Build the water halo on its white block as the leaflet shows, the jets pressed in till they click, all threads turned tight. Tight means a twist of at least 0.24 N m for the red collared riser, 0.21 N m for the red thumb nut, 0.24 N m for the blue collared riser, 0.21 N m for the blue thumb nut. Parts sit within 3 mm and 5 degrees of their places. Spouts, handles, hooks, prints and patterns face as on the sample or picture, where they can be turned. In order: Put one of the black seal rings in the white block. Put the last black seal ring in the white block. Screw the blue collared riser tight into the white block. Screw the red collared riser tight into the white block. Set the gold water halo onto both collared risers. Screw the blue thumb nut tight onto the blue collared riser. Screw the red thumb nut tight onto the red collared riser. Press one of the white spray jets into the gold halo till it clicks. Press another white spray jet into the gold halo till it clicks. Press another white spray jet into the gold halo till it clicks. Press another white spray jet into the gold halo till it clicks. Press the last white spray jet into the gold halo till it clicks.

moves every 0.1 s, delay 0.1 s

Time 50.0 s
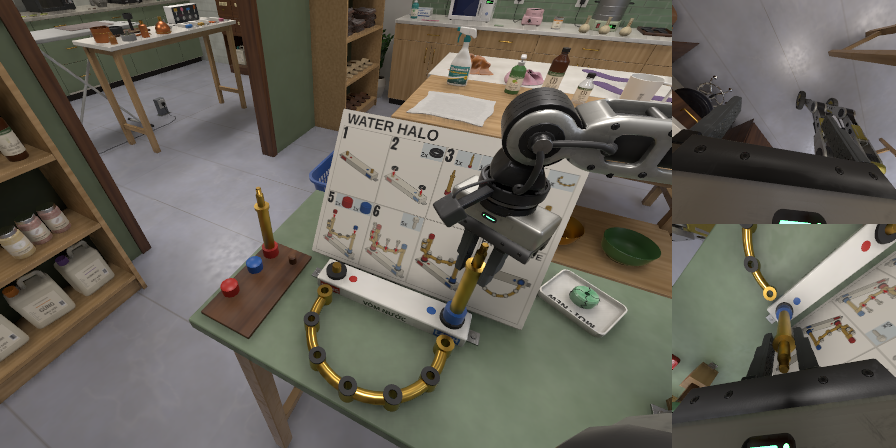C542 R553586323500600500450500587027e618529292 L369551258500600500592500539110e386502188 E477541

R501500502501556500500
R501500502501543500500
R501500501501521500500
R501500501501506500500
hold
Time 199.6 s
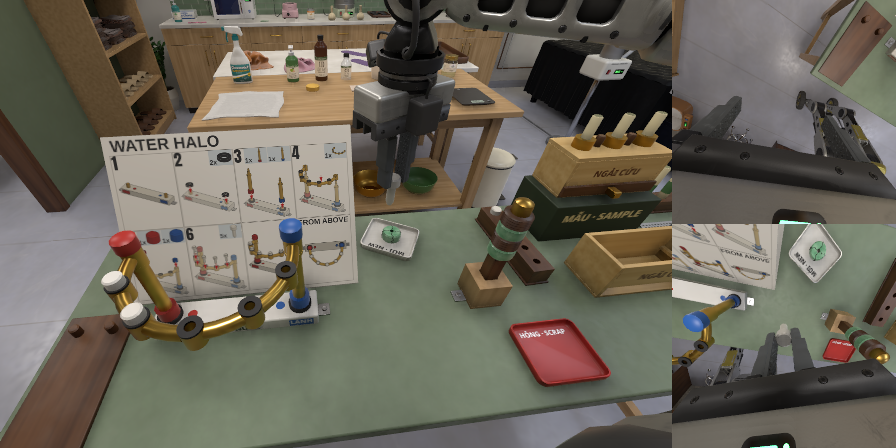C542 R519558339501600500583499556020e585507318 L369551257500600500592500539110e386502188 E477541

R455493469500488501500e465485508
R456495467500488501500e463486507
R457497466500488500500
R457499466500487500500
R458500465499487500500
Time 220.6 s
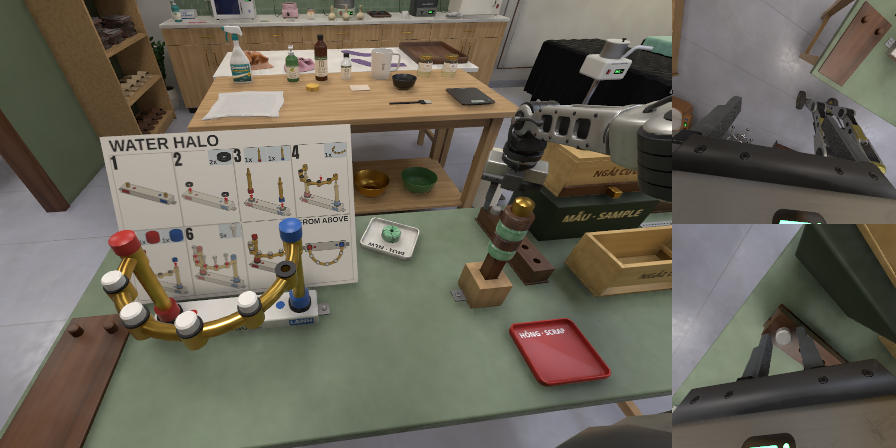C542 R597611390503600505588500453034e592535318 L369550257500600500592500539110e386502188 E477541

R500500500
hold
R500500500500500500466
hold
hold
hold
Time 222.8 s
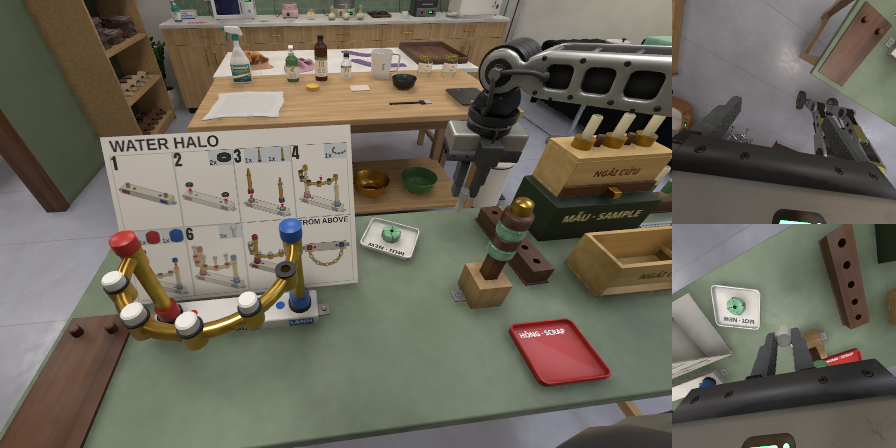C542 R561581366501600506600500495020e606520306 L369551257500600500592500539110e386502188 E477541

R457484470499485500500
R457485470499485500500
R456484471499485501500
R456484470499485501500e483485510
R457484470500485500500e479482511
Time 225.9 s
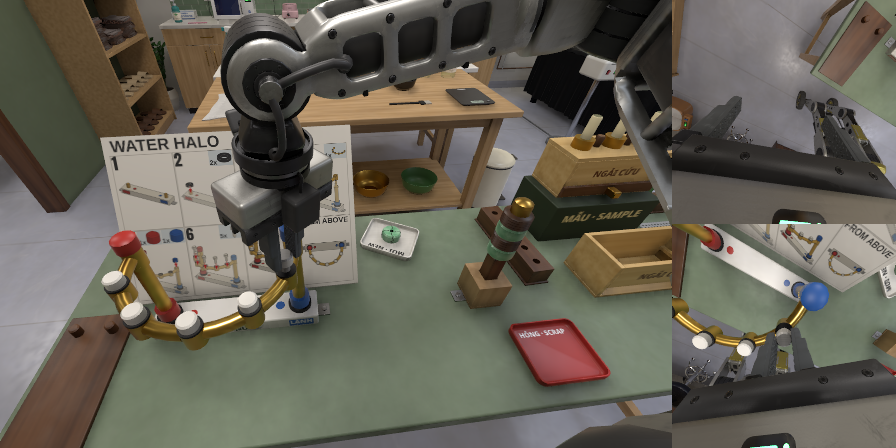C542 R488570316494600506569500573020e561503323 L369551257500600500592500539110e386502188 E477541

R500519500
R500520500e497505502
R500519500
R500520500
hold
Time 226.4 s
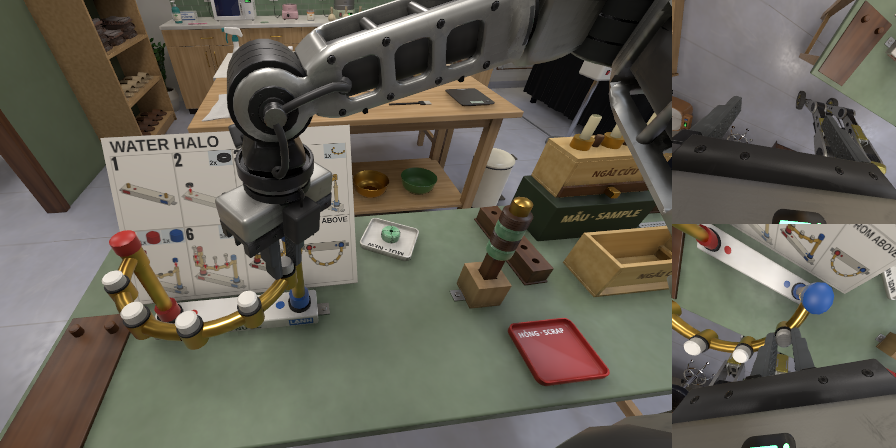C541 R487574317493600507569500573021e561504324 L369551258500600500592500539110e386502188 E477541

R501518500
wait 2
R501513500
R501508500
R500503500
R500499500
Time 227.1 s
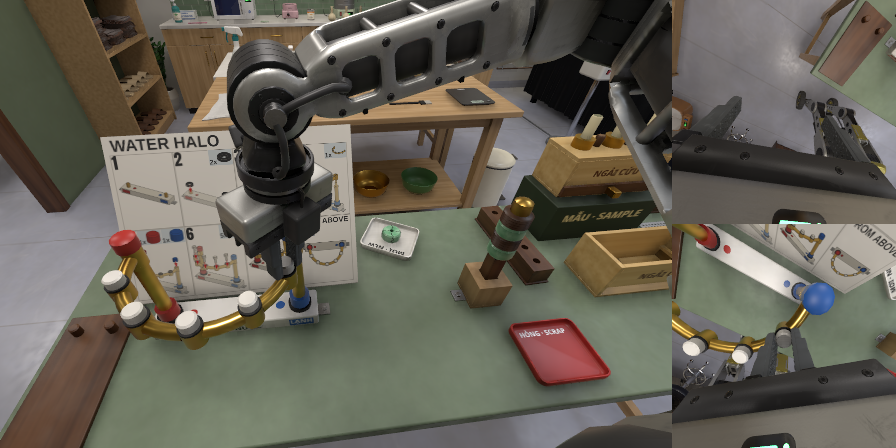C542 R488574316494600506568500573020e561504324 L369551257500600500592500539110e386502188 E477541

R500498500
hold
hold
R500498500500500500514
hold
hold
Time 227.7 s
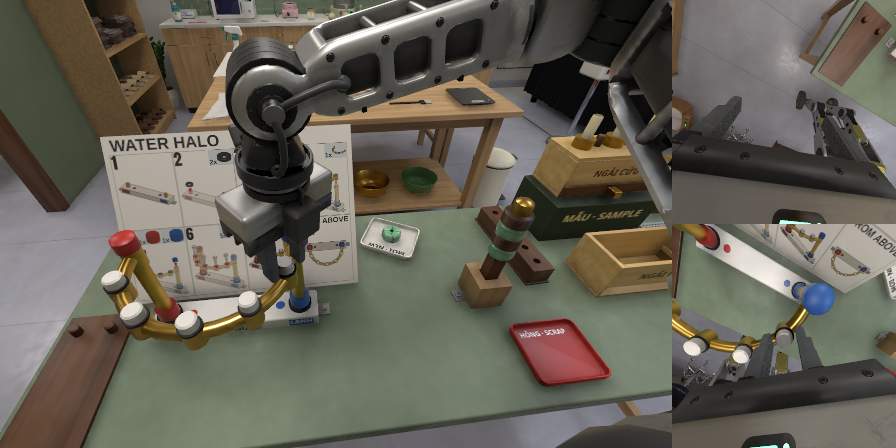C542 R488573316494600506568500573034e561504324 L369550257500600500592500539110e386502188 E477541

hold
R500498500
R501494500
R501486499
R501478497
R502474490499500499536
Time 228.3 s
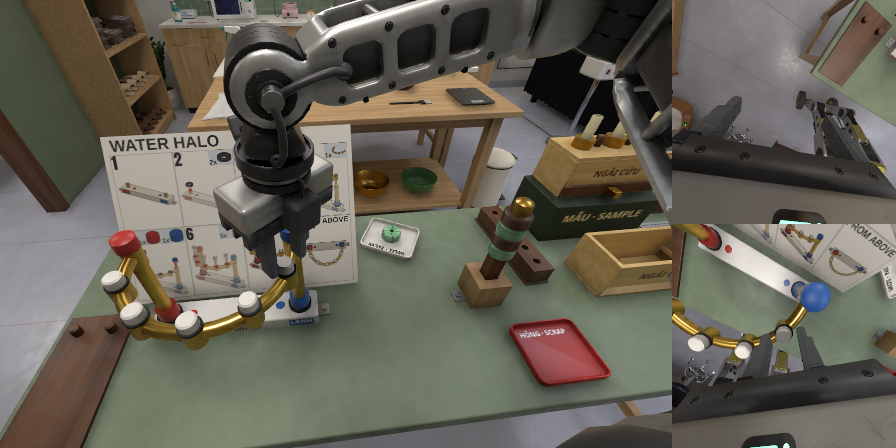C542 R488569316494600505568500573034e562502322 L369551257500600500592500539110e386502188 E477541

R504474480498500497500
R506477474497500497500e498483492
R506481472497500497500
R506486476497500497500
R504491484
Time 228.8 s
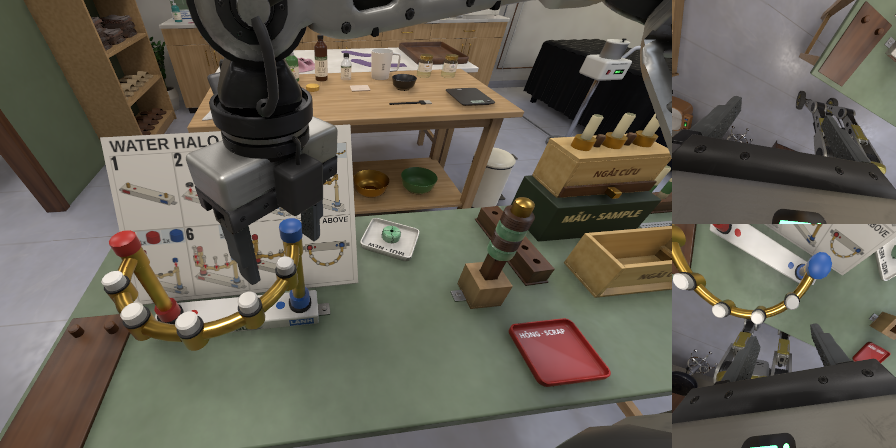C542 R490557306498600502569500573070e562495320 L369551257500600500592500539110e386502188 E477541

R502495492499500499500
hold
hold
hold
hold
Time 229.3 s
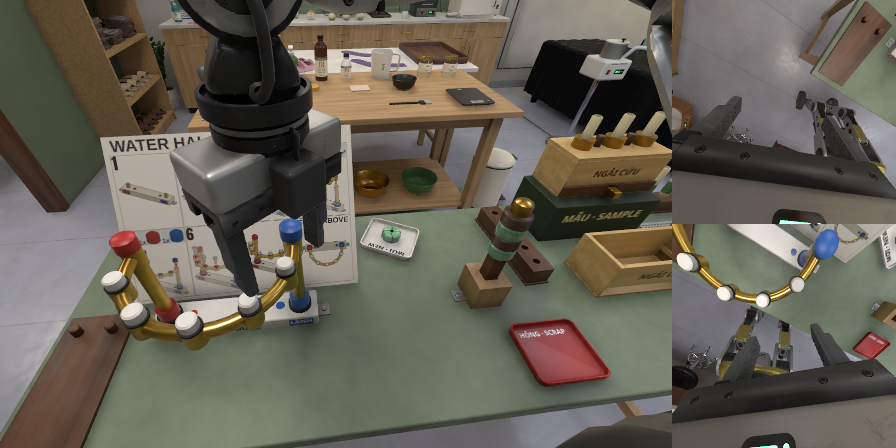C542 R491555301500600500569500573070e561494319 L369551257500600500592500539110e386502188 E477541

hold
hold
hold
hold
hold
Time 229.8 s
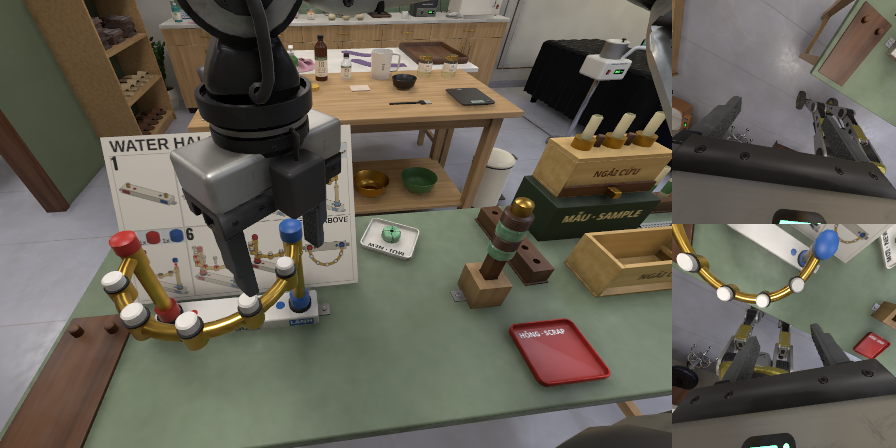C542 R491555301500600500569500573070e561494319 L369551257500600500592500539110e386502188 E477541

done
